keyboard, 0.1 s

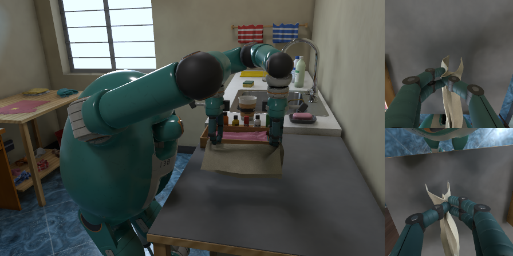R 58 372 886, 0 100 0, 28 0 96, 0, tips 0 -5 142, 12 6 145, -12 7 145. L 236 369 838, 1 100 0, -28 1 -96, 0, tips 0 -5 142, 12 -15 146, -12 -12 143. Base. Camera 524, -1 35 94, 100 4 0

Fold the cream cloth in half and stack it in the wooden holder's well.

B 0 2 0.1
